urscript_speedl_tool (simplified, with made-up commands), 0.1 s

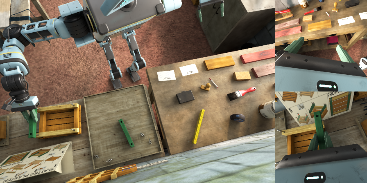R -502 830 132, 11 73 -67, -99 1 -15, 21. L 484 781 765, 26 58 -78, -92 39 -2, 110. Base. Camera 964, 3 94 33, 100 -3 0

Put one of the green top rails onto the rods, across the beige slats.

right: speedl(in_tool([-0.018, -0.001, 0.021, 0.00, 0.00, 0.00]), a=5)
right: rq_move(255)
left: speedl(in_tool([0.000, 0.000, 0.000, 0.00, 0.00, 0.00]), a=5)
left: rq_move(0)
set_base([0.000, 0.000, 0.00])
